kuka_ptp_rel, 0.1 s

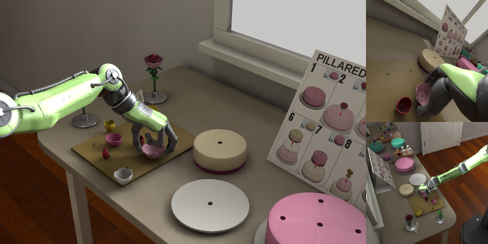R joints 6 34 82 -71 64, 476 -485 35, 1 -2 -100, 47 -88 2, 59, tips 15 9 124, 24 84 125, 6 82 125, -10 40 66. Torso joints 768. Base. Camera -314 -1122 734, 70 48 -52, 57 -82 0

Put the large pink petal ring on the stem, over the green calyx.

GRIP(51.6)
SET_thumb({thumb_x 0.1, thumb_y 1.8, thumb_z 0.0})
SET_index({index_x 0.0, index_y -2.2, index_z 0.0})
SET_middle({middle_x 0.0, middle_y -2.1, middle_z 0.0})
